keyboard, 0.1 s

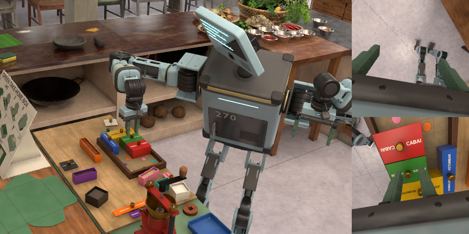R -96 965 1601, -1 100 1, -82 0 -57, 30. L 560 772 1336, -1 100 -1, -94 0 33, 110. Base. Camera 1875, 5 48 88, 100 -9 0

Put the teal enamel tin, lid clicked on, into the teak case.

R> a18 w18
